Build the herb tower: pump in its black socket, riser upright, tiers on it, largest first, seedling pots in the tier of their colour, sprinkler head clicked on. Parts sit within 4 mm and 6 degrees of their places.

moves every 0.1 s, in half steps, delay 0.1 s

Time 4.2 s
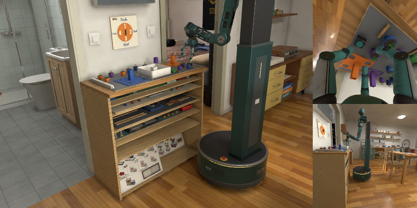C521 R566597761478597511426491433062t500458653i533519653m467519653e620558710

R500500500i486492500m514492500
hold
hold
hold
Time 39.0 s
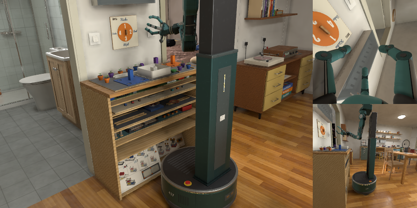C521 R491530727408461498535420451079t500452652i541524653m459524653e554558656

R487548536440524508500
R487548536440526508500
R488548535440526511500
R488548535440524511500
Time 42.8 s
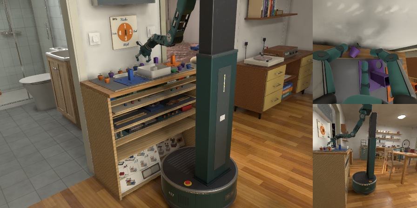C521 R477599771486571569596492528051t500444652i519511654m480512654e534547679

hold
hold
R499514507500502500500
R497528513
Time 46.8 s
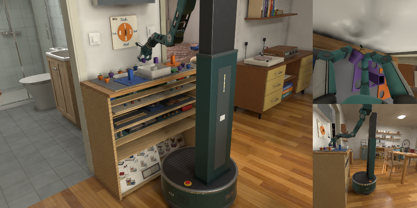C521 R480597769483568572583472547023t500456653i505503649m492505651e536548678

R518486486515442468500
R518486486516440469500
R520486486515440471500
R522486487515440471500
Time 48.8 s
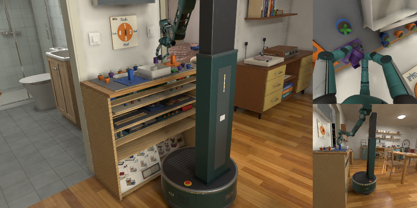C521 R507590750454589499411454498023t500456653i505503649m492505651e538542689

R531502477492440469500
R530502475491440468500
R530502475489440467500
R529504473488440465500
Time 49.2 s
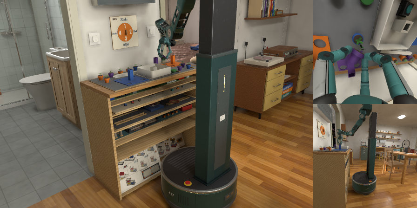C521 R513591746476595482411471465023t500456653i505503649m492505651e535541690

R529506473486440464500
R528508471486440464500
R529510473485442463500
R531514474483442461500
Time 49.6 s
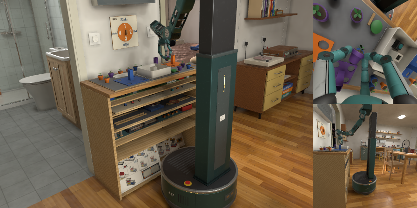C521 R521592739516594469431488428023t500456653i505503649m492505651e530543685

R528516477483444461500
R526520480483446464500
R522530484485454468500
R518538489488462474500
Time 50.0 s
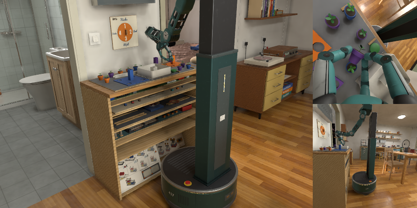C521 R528595735552581472462493408023t500456653i505503649m492505651e528545679

R511544494493476483500
R504540498
R500524500
hold
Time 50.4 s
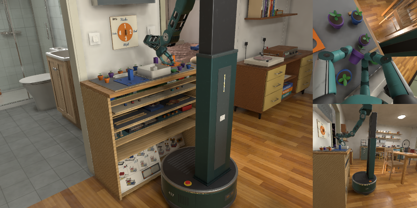C521 R530603734563574477475492404023t500456653i505503649m492505651e527546678

hold
hold
hold
R500510500502500501500
R502518501500500503500
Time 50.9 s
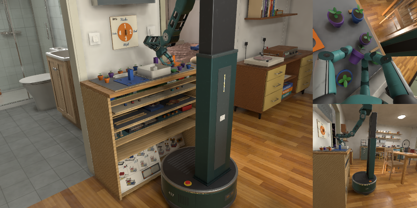C521 R530604734563574477474492404023t500456653i505503649m492505651e528546678

R502524501500500503500
R502522501
R500518500502500501500
R500512500
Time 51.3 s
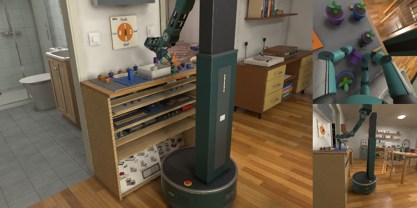C521 R530608734562575477474492404023t500456653i505503649m492505651e527546679

hold
Rt500502499i496498498
R501504498t500504499
Rt500505498
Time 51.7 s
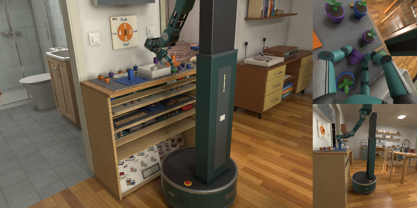C521 R530609734562576478474493404024t500455653i506503649m492505651e527546679

Rt500507498
Rt500508498
Rt500491500i503502500m497502500
Rt500490501
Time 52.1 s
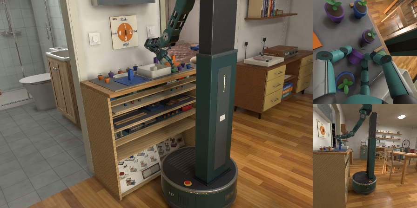C521 R530609734562576478474493404024t500455652i506503650m492505651e527546679

Rt500490500
Rt500490500i503502500m497502500
Rt500494500i505503502m496502501
Rt500498500i505503502m496503501
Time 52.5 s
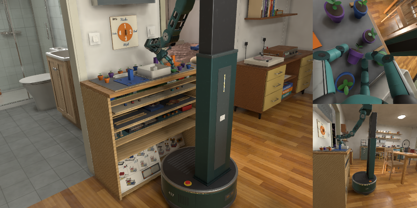C521 R530610734561576478474492404036t500444652i509505649m489506651e527546679

Ri506503503
Rm498501501
hold
hold
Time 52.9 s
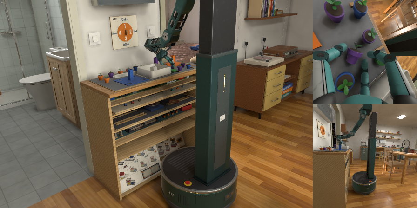C521 R530610734561576478474492404046t500442652i515509652m485509652e527546679

R502498501504502511500
R503498500507502522500
R505496497511504533500
R505496497513506540500
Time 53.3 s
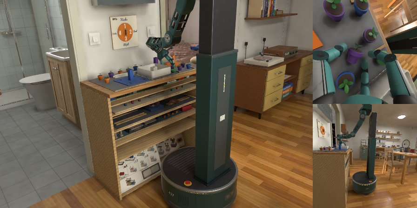C521 R530610734550584480474493404046t500442652i515509652m484509652e533550674

R508496497516508549500
R508496497516506554500
R508498497518506556500
R507498498518508556500
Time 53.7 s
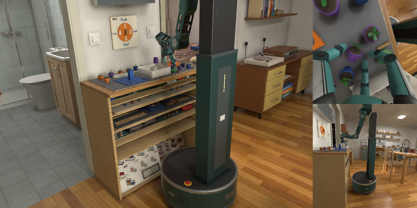C521 R531609733515598489472494404046t500442652i515509652m484509652e545556663

R508502497516508554500
R508502497516508551500
R507504498516506549500
R505504497516506546500
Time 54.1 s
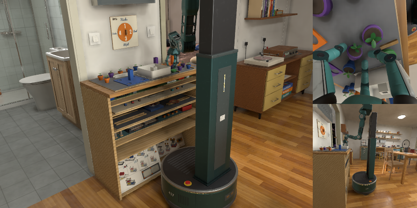C521 R531610733477597501469494405046t500442652i515509653m484509652e552558652

R505504497513506540500
R504504498511506533500
R503502500509504526500
R501502498505502518500
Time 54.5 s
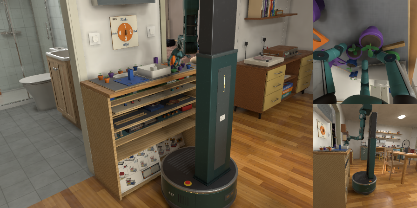C521 R531610733454588510467494406046t500442652i515509653m484509652e554559645

R501502498
hold
hold
hold
Rt500511500i495497499m505497499
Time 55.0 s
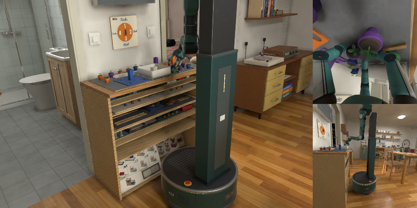C521 R531610733451587511467493406046t500442652i515509653m484509652e554559644

hold
Rt500510500i495497499
Rt500508500i495497498m505497498
Ri495497498m505497498
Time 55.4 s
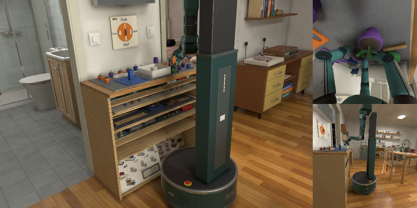C521 R531610733451587511467493406030t500454653i510506651m489506651e554559644

Ri495497497m505497498
Rt500505500i494497497m505497498
Rt500508499
Rt500510499
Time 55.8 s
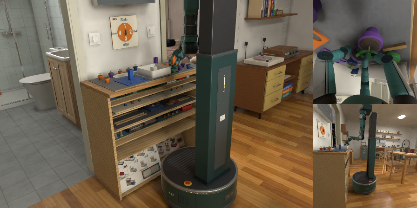C521 R531610733451587511467493406026t500455653i508504650m492505651e554559644

Rt500511498i497498498
Ri497498498m504497497
Rm504497497
hold
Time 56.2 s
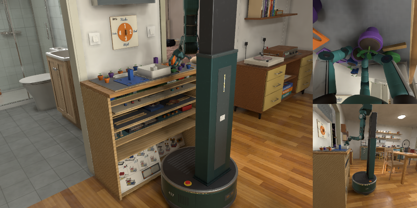C521 R531610733451587511467493406025t500457653i507504650m491505651e554559644

R500492500
R500484500501500498500
R499478504499496486500
R498476506497490470500
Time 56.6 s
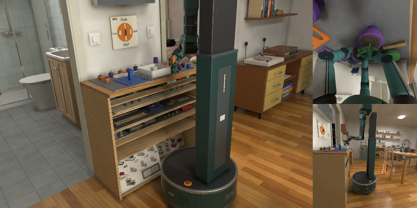C521 R531608733454588510468494406025t500457653i508504650m491505651e554559644

R495478512496484456500
R495484512495480445500
R494488513493478438500
R494494513491476434500
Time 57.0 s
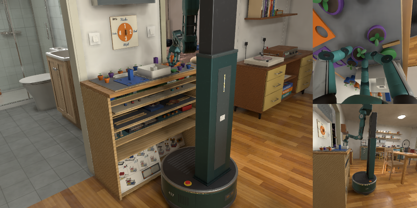C521 R532604735483598504477500403025t500457653i508504650m491505651e553558650

R495500514493476432500
R495502514493476432500
R495504512494478437500
R495504512495478439500
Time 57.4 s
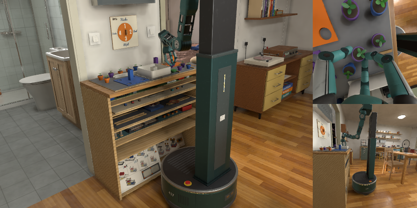C521 R532604738535594500497501400025t500457653i507504650m491505651e543556663

R496506510495480445500
R498506509496482454500
R500506506498488466500
R500506503499492477500
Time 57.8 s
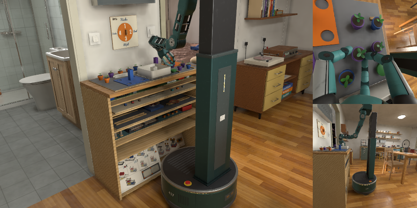C521 R532605740564577503509497400025t500457653i507504650m491505651e536553667

R499504502499496489500
hold
hold
hold
hold
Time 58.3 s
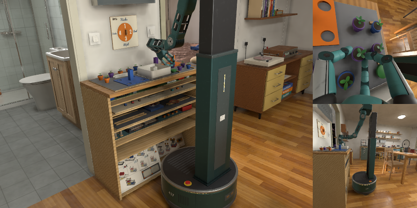C521 R532606740568573504511496401025t500457653i507504650m491505651e534552668

R502504501498500499500
R502510501497500497500
R500512503498500496500
R500510503
R500508500498500499500
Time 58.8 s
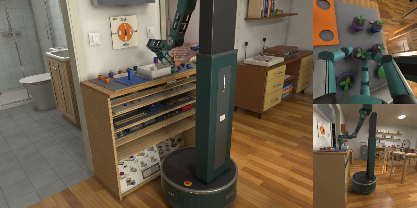C521 R532607740570572504510495401025t500457653i507504650m491505651e533551669

hold
hold
R500500500
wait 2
Rt500489501i503502500m497502500
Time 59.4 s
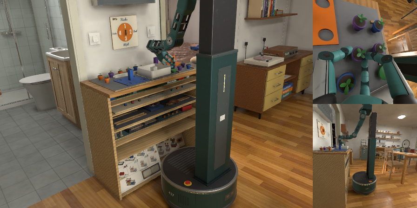C521 R532608740570572503510494401025t500457653i507504650m491505651e533551670

Rt500490501
Rt500490500
Rt500492500i503502500m497502500
Rt500493499i504503501m496502501
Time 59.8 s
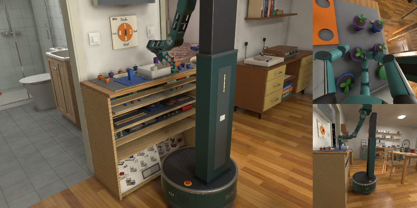C521 R532608740570572503510494401037t500446654i510506650m488507651e533551670

Rt500496499i505503502
Rt500499499
Ri502501502
Rm500500501
hold
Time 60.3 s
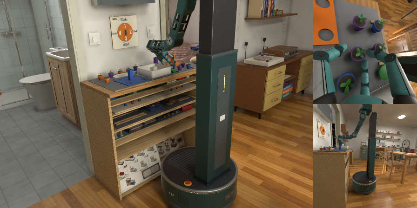C521 R532608740570572503510494401046t500442653i515509653m484509653e533551670

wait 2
R500486500
R500472500
R500464500
R500462500
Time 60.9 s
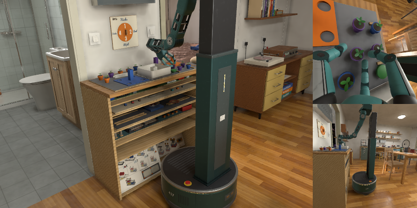C521 R532604740569572503511494401046t500442653i515509653m485509653e534552669

R494454498499500502500
R481446494499498504500
R452444485496494510500
R423446475494492516500
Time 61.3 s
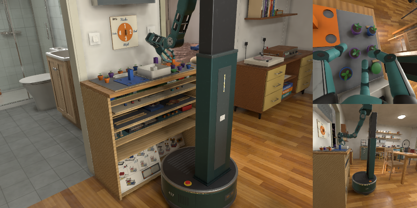C521 R530595740568574504512494401046t500442653i515509653m485509653e534552668

R399448470493488520500
R388450463492488525500
R384450462490486526500
R385452461489486528500
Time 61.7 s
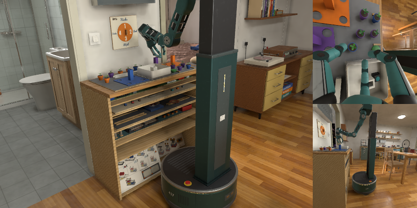C521 R509584733555583505521492403046t500442653i515509653m485509653e528550668

R387452459491486529500
R388452458491486529500
R389452456491484529500
R391452458491482529500
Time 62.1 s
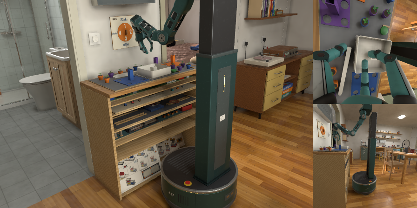C521 R481573723534594504536491407046t500442653i515509653m485509653e517545669

R391452458489482530500
R392450456489484530500
R401452458491484529500
R412458460493486526500
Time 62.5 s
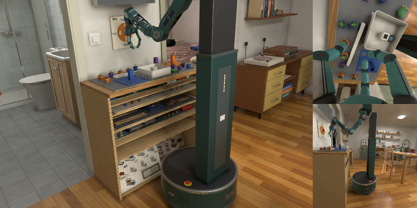C521 R459563714514599500549494413046t500442653i515509653m485509653e508540669

R430466468494488522500
R446474477494490516500
R471484488496494510500
R490494496
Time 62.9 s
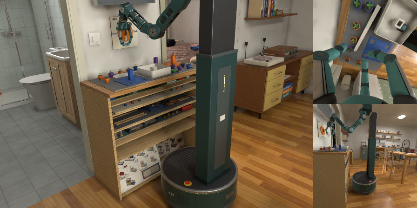C521 R447558709503600498555496417046t500442653i515509653m485509653e504537669

hold
hold
hold
hold
R500504500
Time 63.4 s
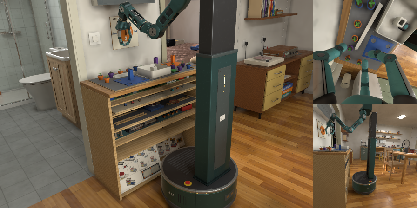C521 R447558708502600498555497417046t500442653i515509653m485509653e504536669

R500512500e500510500
R500524500e500524500
R501536498e499536502
R500544500e500544500
